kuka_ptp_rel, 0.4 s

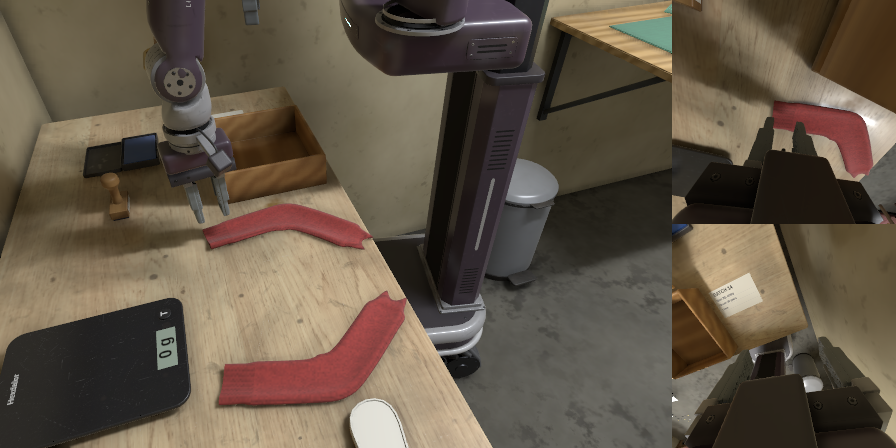R joints 2 7 27 125 0 21 -2, 329 -198 207, 0 0 -100, 0 -100 0, 94. L joints 18 36 39 90 0 15 -88, 400 299 60, -1 0 -100, -94 -34 1, 29. Torso joints 719. Base. Camera 256 887 519, -7 -75 -66, -99 11 -2

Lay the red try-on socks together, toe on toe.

L: PTP_REL {A1 0.55, A2 4.76, A3 1.26, A4 -2.86, A5 0.12, A6 -3.15, A7 -0.68}
